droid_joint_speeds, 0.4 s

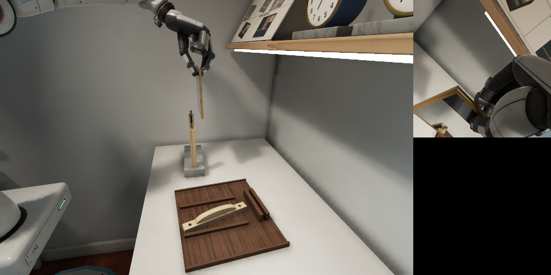R joints -34 21 61 -63 88 11, 679 255 1214, 4 -28 -96, 99 -8 7, 1, tips 21 56 177, 33 79 178, 9 78 178, -14 60 80, -31 59 72. Torso joints 465. Base. Camera 539 -476 1291, 20 88 -42, 97 -23 -2

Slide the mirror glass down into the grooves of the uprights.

[-0.19, 0.12, -0.15, -0.18, 0.30, 0.10, 1.00, 0.000, 0.000, 0.000, 0.000, 0.000, 0.000, 0.000, 0.000, 0.000, 0.000, 0.000, 0.000, 0.000, 0.000, 0.000, 0.000, 0.000, 0.000, 0.000]
